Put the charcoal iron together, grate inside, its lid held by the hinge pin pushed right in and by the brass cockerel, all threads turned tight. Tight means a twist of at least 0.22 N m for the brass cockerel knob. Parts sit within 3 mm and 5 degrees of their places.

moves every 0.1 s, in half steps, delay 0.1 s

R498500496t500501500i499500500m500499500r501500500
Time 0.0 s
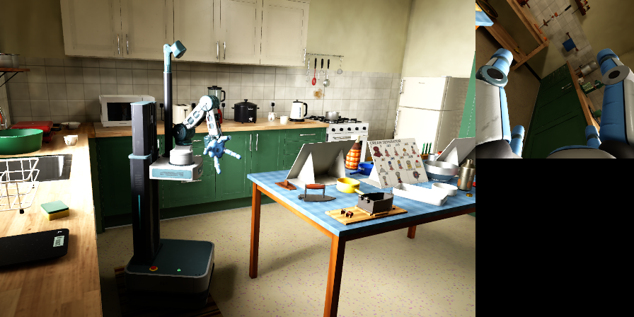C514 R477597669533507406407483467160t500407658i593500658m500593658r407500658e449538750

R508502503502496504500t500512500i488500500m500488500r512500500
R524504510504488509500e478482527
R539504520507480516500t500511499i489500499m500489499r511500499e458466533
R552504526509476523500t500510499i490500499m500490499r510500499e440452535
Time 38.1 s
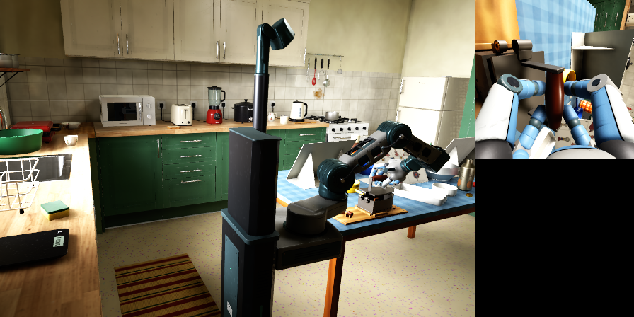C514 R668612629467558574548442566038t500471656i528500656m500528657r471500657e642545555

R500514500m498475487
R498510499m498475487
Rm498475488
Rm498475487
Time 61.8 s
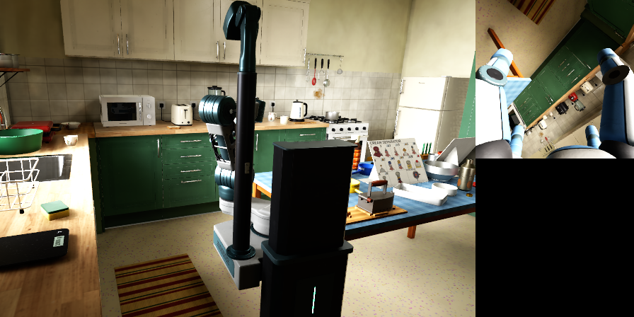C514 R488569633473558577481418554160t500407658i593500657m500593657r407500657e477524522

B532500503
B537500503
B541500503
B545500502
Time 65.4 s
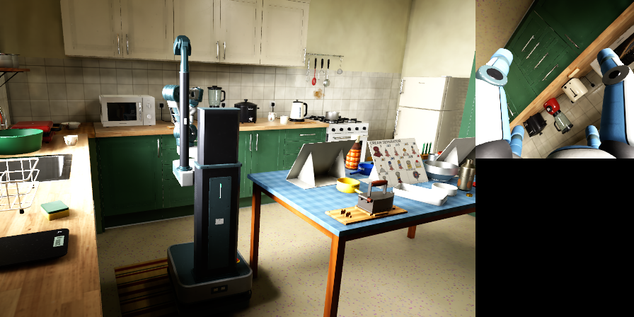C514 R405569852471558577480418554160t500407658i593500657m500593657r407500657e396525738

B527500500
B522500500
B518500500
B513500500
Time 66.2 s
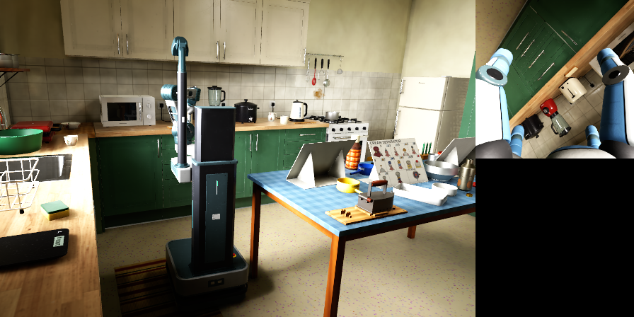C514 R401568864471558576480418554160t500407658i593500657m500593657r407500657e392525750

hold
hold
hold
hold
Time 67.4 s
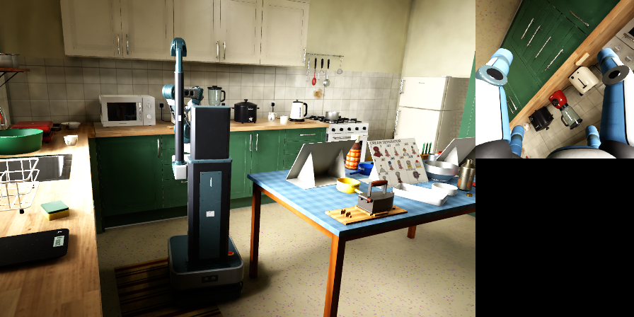C514 R414568884482558580488418556160t500407658i593500657m500593657r407500657e389525773

B545498443
B549497438
B553497434
R498504503 B557496430
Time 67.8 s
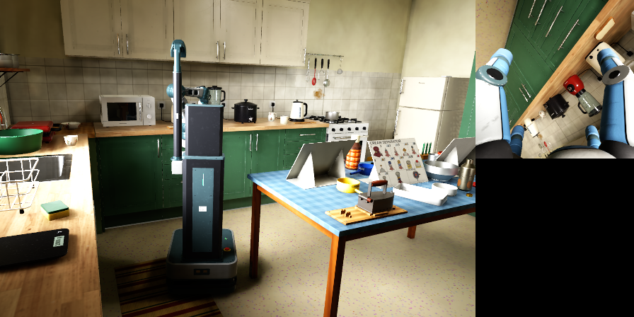C514 R437568909498558582499418558160t500407658i593500657m500593657r407500657e392525805

B559496427
B561495424
B563495423
B565495422
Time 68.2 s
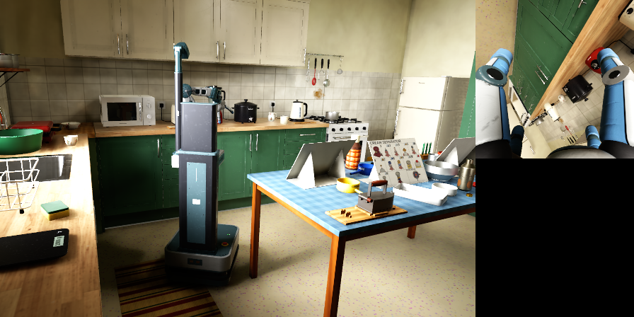C514 R470569936518558579512419557160t500407658i593500657m500593657r407500657e403525845

B565495422
B564495421
B564495422
B563495423
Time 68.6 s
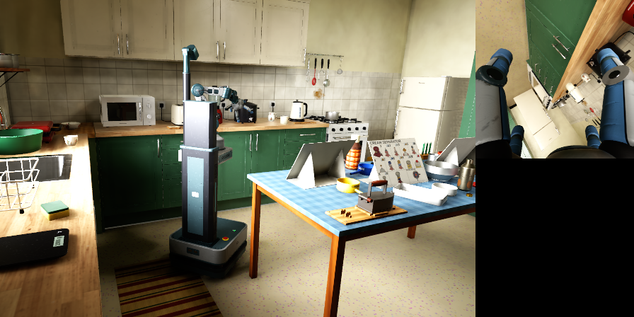C514 R513569951537558573526418552160t500407658i593500657m500593657r407500657e425525882

B561495425
B559495428
B556495432
B553496437
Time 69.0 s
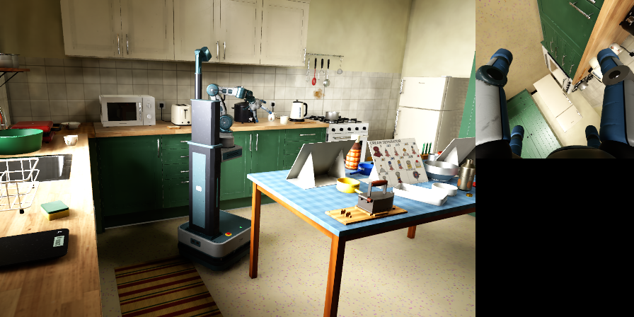C514 R555569955553558562538418544160t500407658i593500657m500593657r407500657e453525910

B548496443
B544497447
B540497452
B535498460
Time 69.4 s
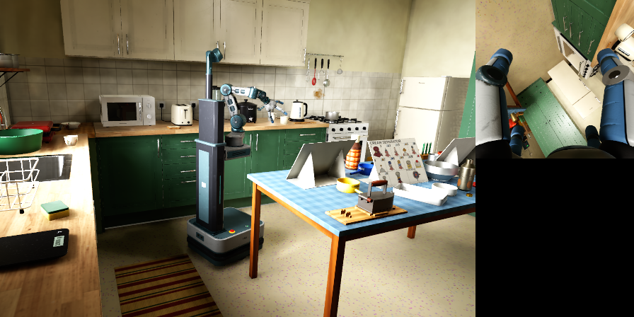C514 R586569952563558552545418537160t500407658i593500657m500593657r407500657e478524924

R498498499 B530498467
B524498475
R498498499 B518499482
R496498500 B512499490
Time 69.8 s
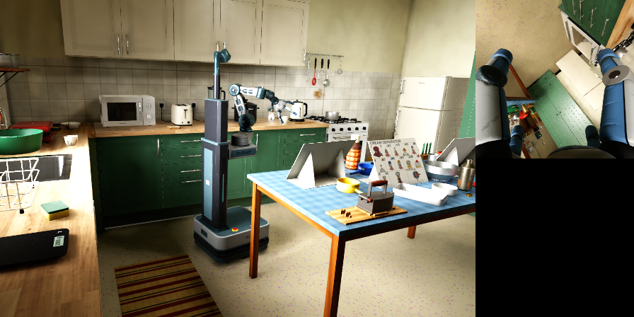C514 R603569948568558546548418532160t500407658i593500657m500593657r407500657e493524931

B506499495
hold
hold
R500500500
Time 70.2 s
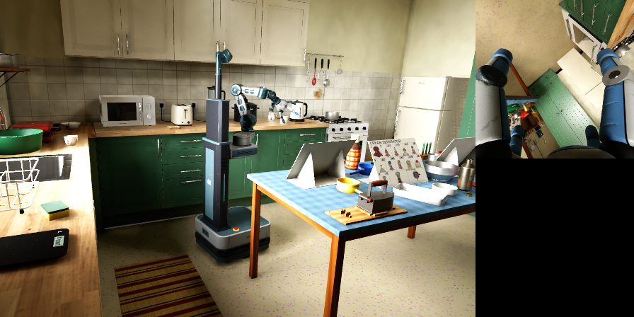C514 R604569949568558545548418532160t500407658i593500657m500593657r407500657e494524932

hold
hold
hold
hold
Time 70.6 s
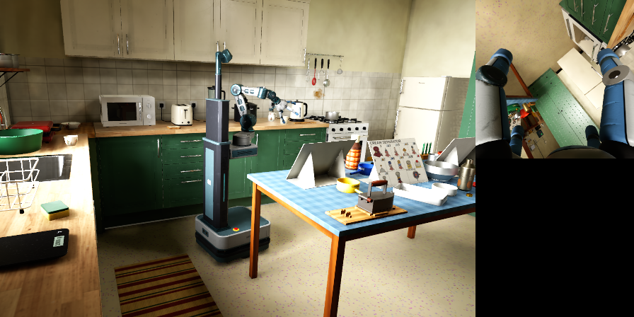C514 R604569949568558545548418532160t500407658i593500657m500593657r407500657e494524932

hold
hold
hold
R511508479497504501500t500512500i488500500m500488500r512500500 B500500500
R526516455492508502500
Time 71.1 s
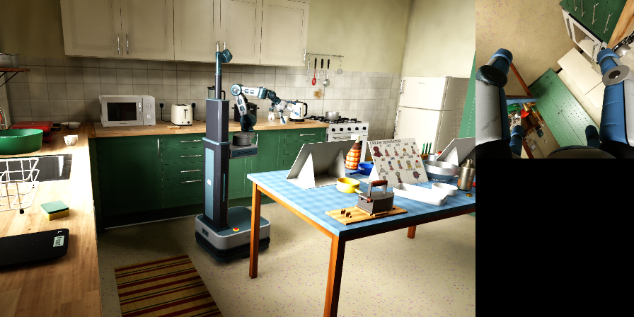C514 R604569948568558545548418532160t500407658i593500658m500593657r407500658e495524932

R540522433487510501500t500511500i489500500m500489500r511500500
R546526420483512501500t500510499i490500499m500489499r510500499
R550530413481512500500t500511500i489500500m500489500r511500500
R551530412481510497500t500511500i489500500m500489500r511500500
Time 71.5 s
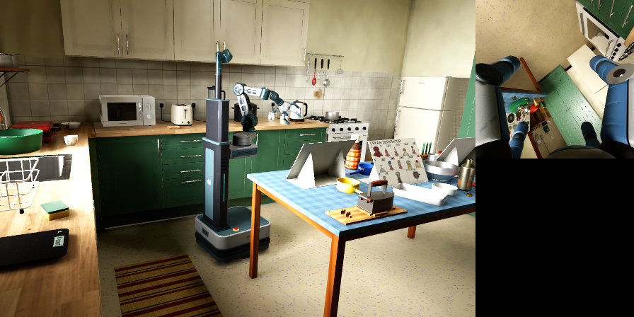C514 R613574933571562533552422536134t500424658i578500658m500577658r422500658e504522929

R549530411480508494500t500512500i489500500m500488500r511500500
R548532412478506493500t500511500i489500500m500488500r511500500
R548532412478506491500t500511500i489500500m500489500r511500500
R548532409478506486500t500512500i489500500m500488500r511500500
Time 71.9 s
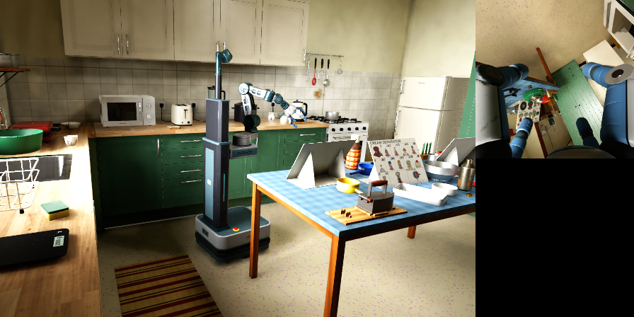C514 R624581913575564520550427545106t500438658i565500658m500563658r435500658e515520924

R544532412476504485500t500512500i489500500m500488500r511500500
R539532411476502485500t500512500i488500500m500488500r512500500
R534532413476502490500t500512500i488500500m500488500r512500500
R532532412474504496500t500513500i488500500m500488500r512500500
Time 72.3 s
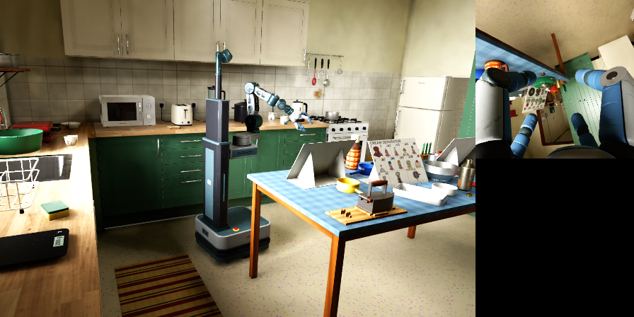C514 R634588893581558508544431557078t500453658i552500658m500550658r448500658e527519917

R528532414475502503500t500513500i487500500m500487500r513500500
R524532413476502508500t500513500i487500500m500487500r513500500
R519530413478502517500t500506500i487500500m500487500r513500500
R515528417480502525500t500506500i488500500m500494500r512500500
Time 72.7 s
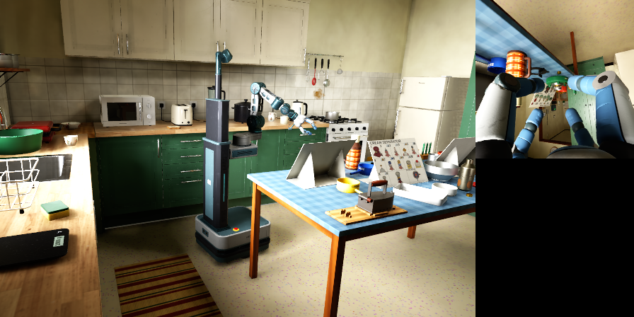C514 R640595874579561496547444568047t500469658i537500658m500535658r463500658e538519908

R512526425486500529500i494500500m500494500r506500500
R509524433490500531500t500502499i498500499m500497499r502500499
R509522437492498531500t500505498i493500497m500491497r507500497
R507520443495498530500t500501500i498500500m500498500r502500500
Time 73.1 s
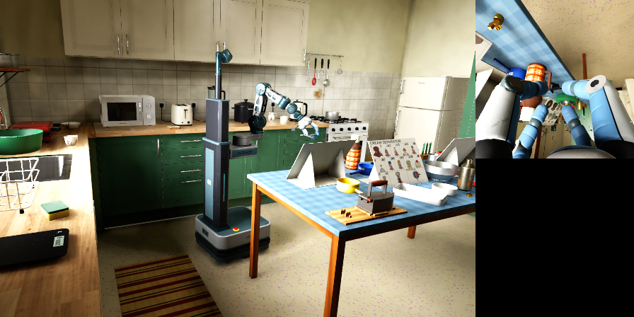C514 R642601858564576489557463573036t500473657i529500658m500528657r471500658e548521899

R505520444497498531500
R503518447499498532500i501500501r499500501
R503518450500498531500
R506518449502500530500
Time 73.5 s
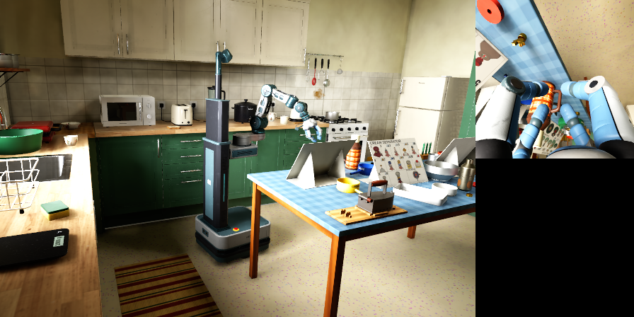C514 R642606846544589489562478575034t500474658i527500658m500526658r473500658e559524889

R504518448505500529500
R504520448505498529500
R505520447505498529500
R505522444508498529500
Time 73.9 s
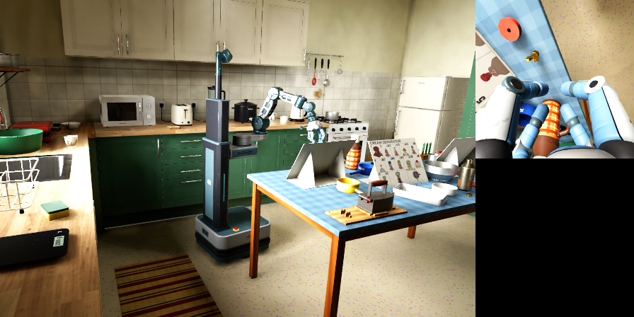C514 R643610835524597492565490575034t500474658i527500657m500526658r474500658e571529877

R505524439508500529500
R505524437509500527500
R505522444507500519500
R501518453505502510500
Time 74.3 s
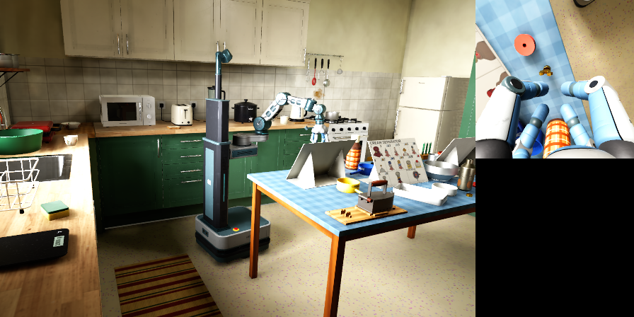C514 R643615822503600499566499575034t500474658i527500657m500527658r474500658e583539862

R499508476
R500502493
hold
hold
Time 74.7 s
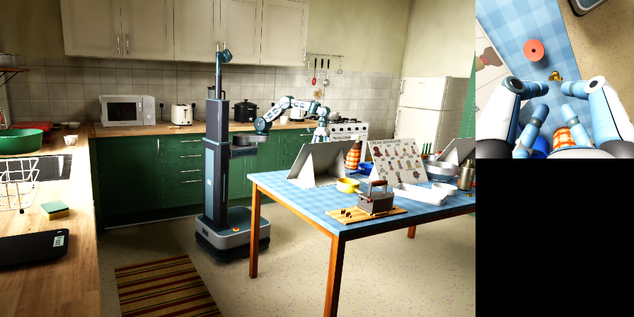C514 R643617817500600500567500575034t500474658i527500657m500527658r474500658e585541859

R502524501e507514504
R503548502
R507570504
R505580503497500501500
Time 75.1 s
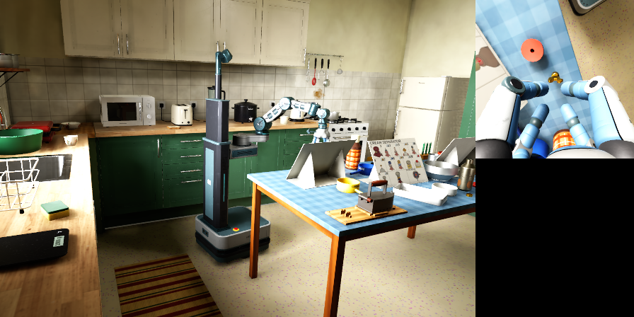C514 R644624818500600500567500575034t500474658i527500657m500527658r474500658e587545859

R505578503
R502566504
R502550501
R500536500
